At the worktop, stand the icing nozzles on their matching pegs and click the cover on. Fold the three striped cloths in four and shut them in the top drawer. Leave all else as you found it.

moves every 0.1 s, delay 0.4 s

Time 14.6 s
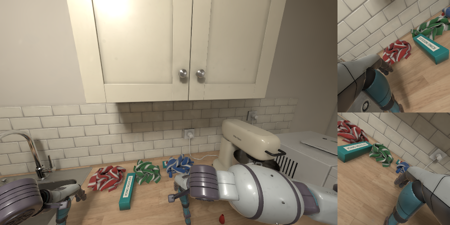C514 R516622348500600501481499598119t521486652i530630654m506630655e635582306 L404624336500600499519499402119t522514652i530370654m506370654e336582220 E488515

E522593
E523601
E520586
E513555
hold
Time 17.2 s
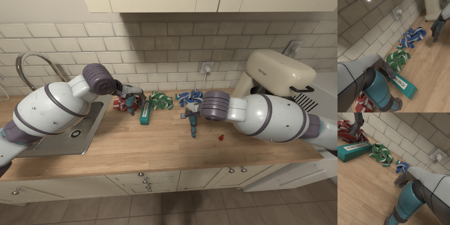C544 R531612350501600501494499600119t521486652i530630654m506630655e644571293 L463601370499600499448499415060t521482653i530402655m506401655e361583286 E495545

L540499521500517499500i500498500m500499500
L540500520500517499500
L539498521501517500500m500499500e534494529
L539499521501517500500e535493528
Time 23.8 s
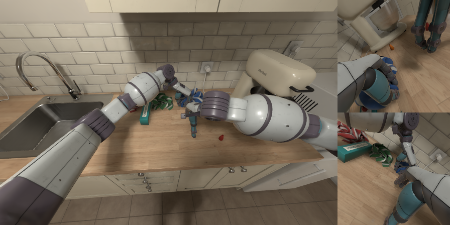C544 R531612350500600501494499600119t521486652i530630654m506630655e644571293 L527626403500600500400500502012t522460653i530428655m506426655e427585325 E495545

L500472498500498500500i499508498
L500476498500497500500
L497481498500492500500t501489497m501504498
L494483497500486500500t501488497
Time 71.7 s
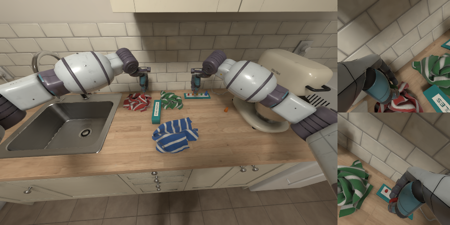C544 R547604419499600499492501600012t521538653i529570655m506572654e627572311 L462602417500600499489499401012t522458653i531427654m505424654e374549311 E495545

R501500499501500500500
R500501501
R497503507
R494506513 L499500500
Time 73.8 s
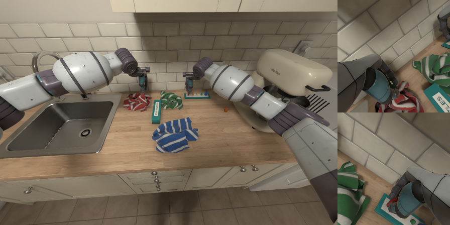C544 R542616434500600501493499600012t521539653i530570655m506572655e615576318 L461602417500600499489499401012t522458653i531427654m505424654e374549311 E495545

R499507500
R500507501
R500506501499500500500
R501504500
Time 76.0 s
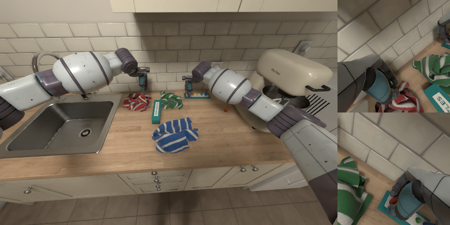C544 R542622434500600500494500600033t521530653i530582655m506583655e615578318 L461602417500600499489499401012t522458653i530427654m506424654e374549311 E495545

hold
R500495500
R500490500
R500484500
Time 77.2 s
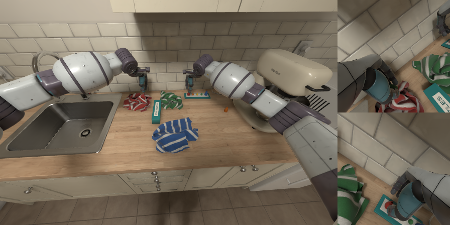C544 R542611434500600500494500600034t521531653i530585655m505586655e615573319 L461602417500600499489499401012t522458653i530427654m506424654e374549311 E495545

hold
R509498495500502500500t500498500i500502500m500501500 L506499500
R518495489500505500500t500495500i500505500m500505500 L513499500
R528492483500509501500t500494500i500506500m500506500 L521498500501500500500
R534491479500511501500i500504500 L526498501
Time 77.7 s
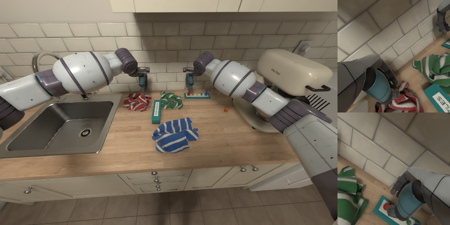C544 R542610434500600500494500600034t521531653i530585655m505586655e615572319 L461602417500600499489499401012t522458653i530427654m506424654e374549311 E495545

R537491477500511500500 L529498501e517498513
R536492476499511500500 L530498501e518497513
R536494475499512500500 L530499501e520498513
R535495475499512499500e524498478 L531499502e521500513
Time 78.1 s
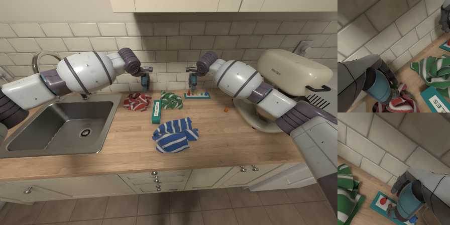C544 R550607429499600500503500600044t521526653i530590655m505590655e624572313 L467602417500600500489500401012t522458653i530427654m506424654e378549314 E495545

R535498473499511499500 L534499501e523500514
R535502471499511500500 L535500501e524501514
R538500468499511500500 L537499502e526499514
R539503463499511500500 L538500502e528500514
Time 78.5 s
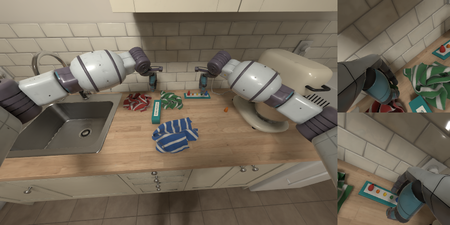C544 R565604418499600501520499598046t521525653i530591655m505592655e636570304 L480601417500600500489500401012t522458653i530427654m506424654e387549320 E495545

R538503462499511500500 L540499501e530500514
R537504464499511500500 L542499501501500500500e532500514
R531504470499511500500 L542500502e534500513
R525505478498511500500 L542501503e536500513
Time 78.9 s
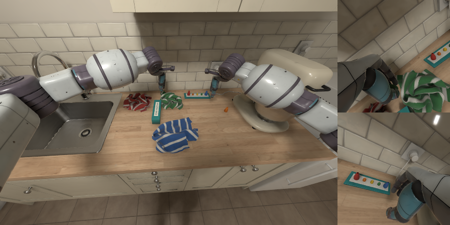C544 R580604405500600501536499593046t521525653i530591655m505592655e647568290 L495601417500600500489500401012t522458653i530427654m506424654e398549325 E495545

R517505488498508500500 L542501504e537499512
R511506496499505500500 L542502505e538500511
R508505501 L542501506e539500510
R507505501 L542503506e541500509
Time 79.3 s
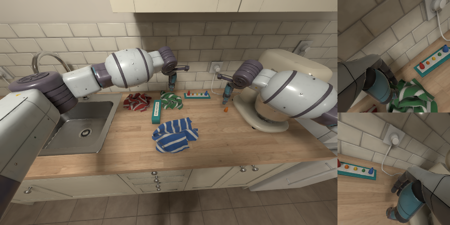C544 R594606391499600501550499586046t521525653i530591655m505592655e656564278 L512601418500600500489500401012t522458653i530427654m506424654e412549331 E495545

R505506501 L543504507
R504506502 L543504508
R503507503 L540506509
R502506503 L536506509e539500502
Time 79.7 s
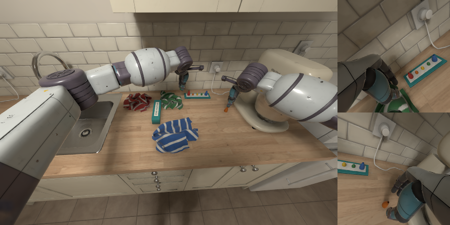C544 R599608389499600500556500583046t521525653i530591655m505592655e657563276 L530601420500600500489500401012t522458653i530427654m506424654e429548335 E495545

R501504503 L528504507
R500503502 L519502505
L509501502
R499500501 L503500501
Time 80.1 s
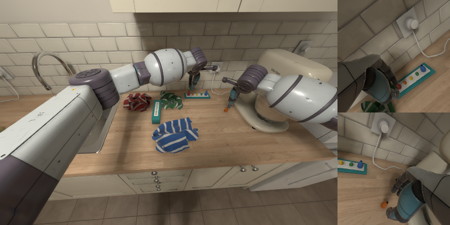C544 R601610390499600500556500583046t521525653i530591655m505592655e657564276 L548604423500600500489500401012t522458653i530427654m506424654e447549336 E495545

hold
hold
R500504500 L506502504500499500500
R499508501 L512504508
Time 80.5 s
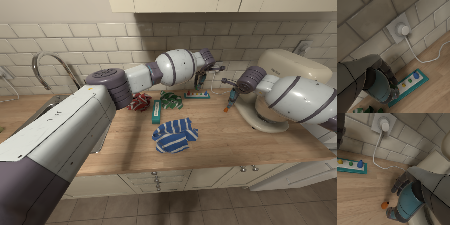C544 R601612390499600500556500583046t521525653i530591655m505592655e657564276 L555604424500600500489500401012t522458653i530427654m506424654e453549336 E495545

R499513501 L518507512500498500500
R498515502500500499500 L520509514500498500500
R498515501 L519511512500498500500
R498514501 L514512509
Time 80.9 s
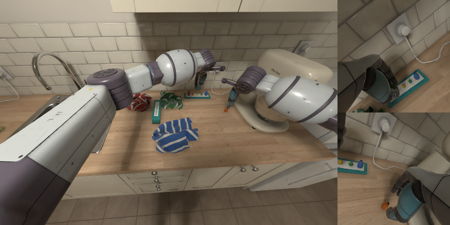C544 R601612391499600500556500583046t521525653i530591655m505592655e657565276 L557605426500600500490500401012t522458653i530427654m506424654e458550336 E495545

R499513500 L510512506501499500500
R499512500 L508512504
R500510500 L506512503
R501509500 L505512502
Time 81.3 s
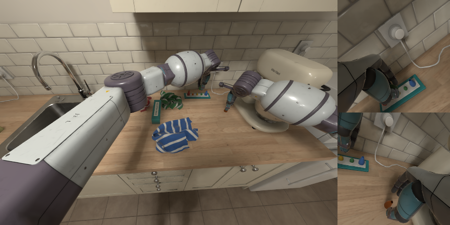C544 R600618391500600500556500583046t521525653i530591655m505592655e656567277 L563608430500600499492499400012t522458653i530427654m506424654e468551334 E495545

R501507500 L503510501
R500505500 L501507501
L500504500
hold
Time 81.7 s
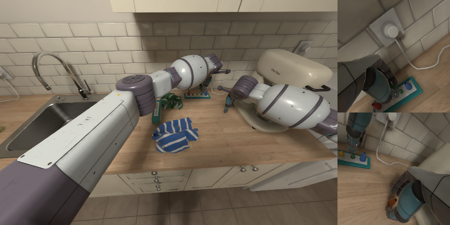C544 R600623391500600500556500583046t521525653i530591655m505592655e655569277 L567614432500600500493500400012t522458653i530427654m506424654e476554332 E495545

hold
hold
Rt500505500i500496500m500496500 L501501500
Rt500506500i500494500m500494500 L501503500e502498500
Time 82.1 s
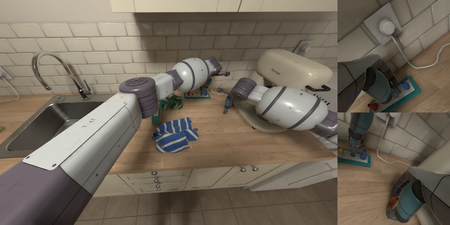C544 R600625391500600500556500583046t521525653i530591655m505592655e655569276 L568617432500600500493500400012t522458653i530427654m506424654e477555331 E495545

Rt500506500 L500506500e502499500
Rt500504500i500494500m500494500 L500506500e501501500
Rt500504500i500494500m500494500 L500508499
Ri500494500m500494500 L500508500
Rt500504500i500494500m500494500 L500506501
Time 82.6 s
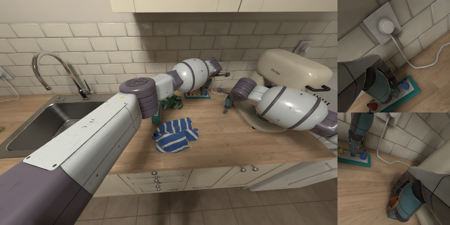C544 R600625391500600500556500583037t521529653i530587655m505587655e655569276 L568618432500600500493500400012t522458653i530427654m506424654e477554331 E495545

Rt500504500i500494500m500494500 L501505500
Rt500504500i500494500m500494500 L501504500
Rt500504500i500494500m500494500 L500504500
Rt500505500i500494500m500494500
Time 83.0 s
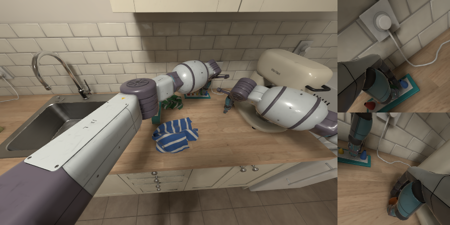C544 R600625391500600500556500583027t522533653i530581655m506581655e655569276 L568620432500600500493500400012t522458653i530427654m506424654e477556331 E495545

Rt500502500i500494500m500494500
Rt500502499i500497499m500498499
Rt500507498i500496498
Rt501512497i499495497m501498498 Lt501492498i500505498m500502499
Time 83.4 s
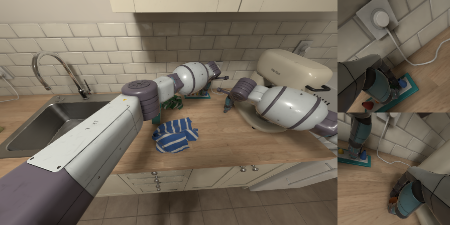C544 R600625391500600500556500583015t522537653i530573655m506573655e655569276 L568622432500600500493500400012t522458653i530427654m506424654e478557331 E495545

Rt501513497i499494498 Lt500497500i500502500m500501500
Ri499493497m500496498 Lt500501500i500499500m500499500
hold
Ri500492497 Lt500501500i500499500m500499500
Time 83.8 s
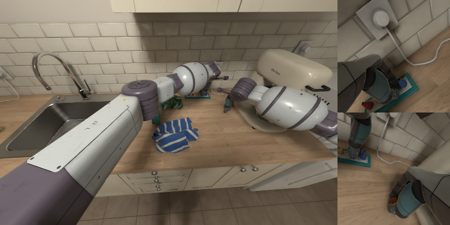C544 R600625391500600500556500583014t522537653i530571655m505571655e655569277 L568622432500600500493500400012t522458653i530427654m506424654e478557331 E495545

Ri500492498 Li500499500m500499500
Lt500503500i500497500m500497500
Lt500507500i500491500m500492500
Lt500509500i499490500m500492500
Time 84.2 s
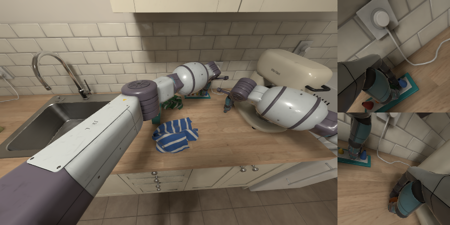C544 R600625391500600500556500583012t521539653i530571654m505572654e655569277 L568622432500600500493500400015t522460653i530426654m506423655e478557331 E495545

Lt500506500i499493500m500496500
hold
Lt499500500
hold
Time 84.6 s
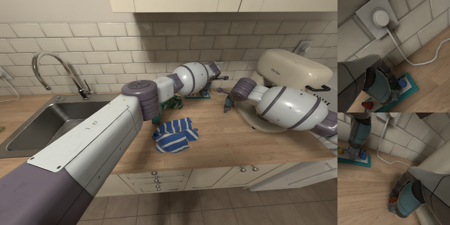C544 R600625391500600500556500583012t521539653i530571655m505571654e655569276 L568623432500600500493500400025t522464653i530421654m506418655e478557331 E495545

hold
L500495500
L500490500
L500484500
L500481500
L500480500
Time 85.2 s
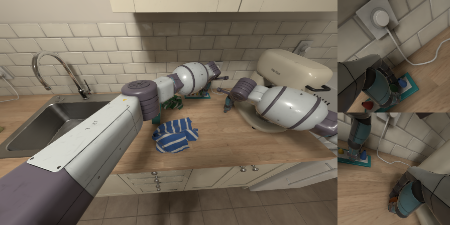C544 R600625391500600500556500583012t521539653i530571655m505571654e655569276 L568622432500600500493500400032t521468653i529416654m506416654e478557331 E495545

L500483500
L500487500
L500490500
L500495500
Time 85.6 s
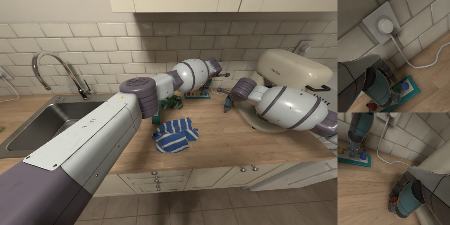C544 R600625391500600500556500583012t521539653i530571655m505571654e655569276 L568616432500600500493500400032t521468654i529416654m506416654e477554331 E495545

hold
hold
R500495500 L491496496499501500500t500501500i500499500m500499500e485495504
R500490500 L481491491t500505500i500495500m500495500
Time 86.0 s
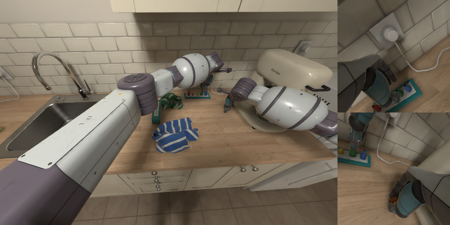C544 R600625391500600500556500583012t521539653i530571655m505571654e655569276 L568610432500600500493500400032t521468654i529416654m506416654e476551332 E495545

R500485500 L468485486500501500500t500508500i500492500m500492500
R499483499 L461484482500502500500t500511500i500489500m500489500
R499482500 L457484482t500510500i500490500m500490500e442494505
R499483501 L458487482499502500500e445494501
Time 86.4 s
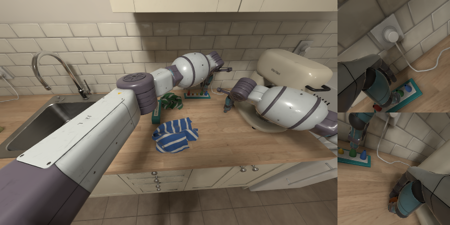C544 R600624391500600500556500583012t521539653i530571655m505571654e655569276 L567610431500600500492500400032t521468654i529416654m506416654e474550333 E495545

R500485501 L458491483e448496499
R500486501499499500500 L457495484498502500500e449499496
R497487502499497500500 L455497485498503500500e449501494
R493485504500496500500 L453496485499503500500e449500491
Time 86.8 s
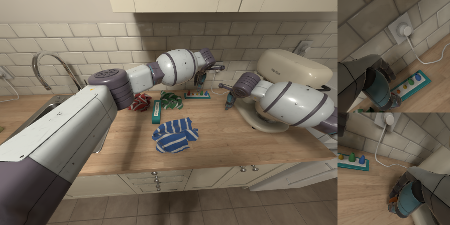C544 R600617391500600500556499583012t521539653i530571655m505571654e656567277 L553604425500600501491501400054t521479654i530405654m506405655e452549336 E495545

R490487505500496500500 L451498485499502500500e449502488
R488487507500496500500 L451498485499502500500e451500486
R486489508500496500500t503511497m501497499 L452500486498503501500e453500485
R484491509500496500500 L453499487499503501500e455500484
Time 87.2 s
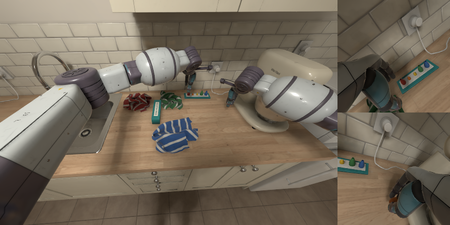C544 R599610392500600500554500584012t521539653i530571655m505571654e655565278 L532600418500600501487501401060t521482654i530402654m506402655e424548334 E495545

R483494510500496500500 L455499487499503500500e457500482
R482494512500495500500 L458499487499503500500e460499481
R480496513500492500500 L462500487499503500500e465499482
R477500515500487500500 L465501488499502500500
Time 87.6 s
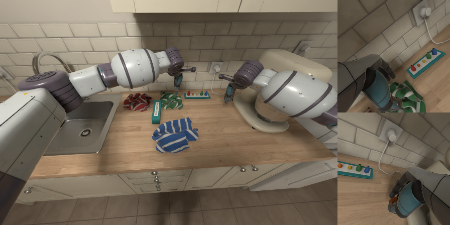C544 R595606395500600500549500587012t521539653i530571655m505571654e654565281 L514600413500600501484501401060t521482654i530402654m506402655e408548330 E495545

R473500520501484500500 L467499489499502500500
R469500523501483500500 L468500489499503500500
R464501527500483501500 L470501489499503500500
R461500530500483501500 L471500489499503500500e475497482
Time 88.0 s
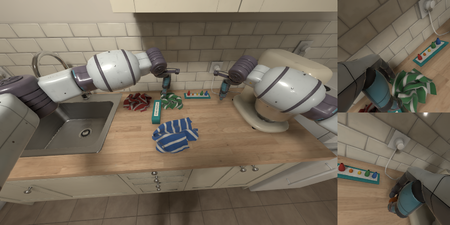C544 R586604400500600499540501592012t522539653i530571655m506572655e649567289 L495600407500600500479500402060t521482654i530402654m506402655e388548320 E495545

R461501530501484501500 L476500490499503500500e479496484
R464502527501485500500 L480500491500502500500e482498486
R471502522501488500500 L485500493500502500500
R479501517501492501500 L490500496
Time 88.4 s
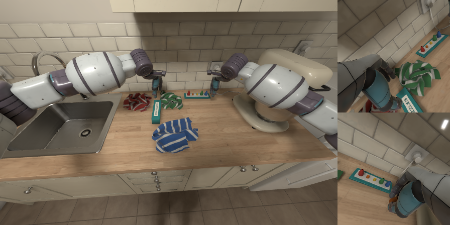C544 R572604411500600499516501599012t522539653i530571655m506572655e640569299 L481599403500600500475500403060t521482654i530402654m506402655e376549313 E495545

R489499510501496501500 L496499498
hold
hold
L500500500
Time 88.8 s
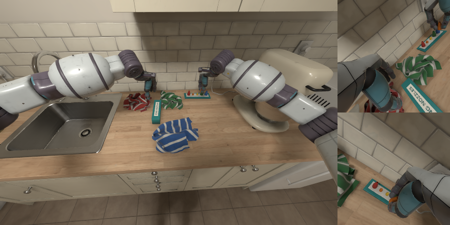C544 R560604421501600499497501600012t522539653i530571655m506572655e632570307 L474599399500600500472500404060t521482654i530402654m506402655e371548308 E495545

R499501500
R495503506
R491506513500501500500
R487509518501502500500
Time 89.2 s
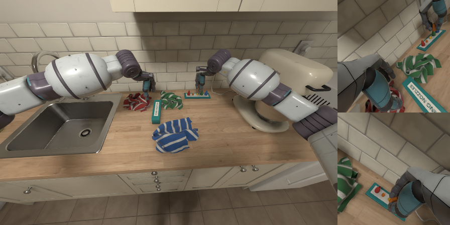C544 R557604423500600500493500600012t522539653i530571655m506572655e630571309 L473599399500600500472500404060t521482654i530402654m506402655e370548308 E495545

R487513519501502500500
R489514516501502500500
R494514512
R497513507
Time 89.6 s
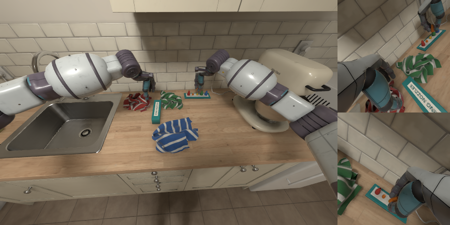C544 R555605426500600500494500600012t522539653i530571655m506572655e627571311 L473599399500600500472500404060t521482654i530402654m506402655e370548308 E495545

R499513504
R499511502
R500508502
R500504501
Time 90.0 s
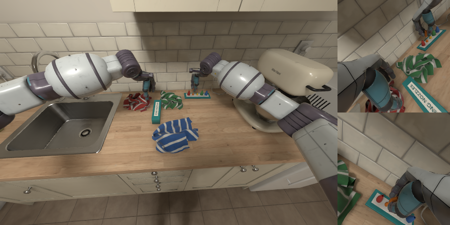C544 R551612433500600500497500600012t522539653i530571655m506572655e620574315 L473599399500600500472500404060t521482654i530402654m506402655e370548308 E495545

hold
hold
hold
R500501500
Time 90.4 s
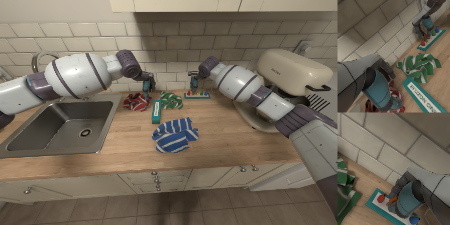C544 R550616434500600500497500600012t522539653i530571655m506572655e620575315 L473599399500600500472500404060t521482654i530402654m506402655e370548308 E495545

R500504500
R500506500
R500507500
R500507500
R500507500
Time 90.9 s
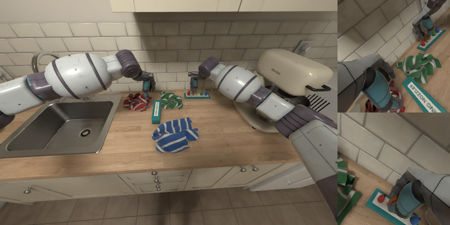C544 R550616434500600501497499600012t522539653i530571655m506572655e620575315 L473599399500600500472500404060t521482654i530402654m506402655e370548308 E495545

R500507500499501499500
R500506500
R499505500500500500500
R500503500
